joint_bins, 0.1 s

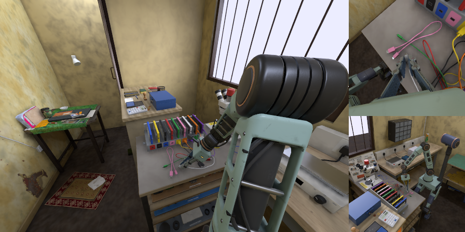R joints 49 15 15 128 39 49 -125, 400 -76 851, 25 48 -84, 88 -47 0, 11. Torso joints 227. Base. Camera 7 106 1391, 83 -27 -48, -31 -95 0

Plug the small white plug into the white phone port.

124 125 126 118 115 141 148 0 128 128 128 128
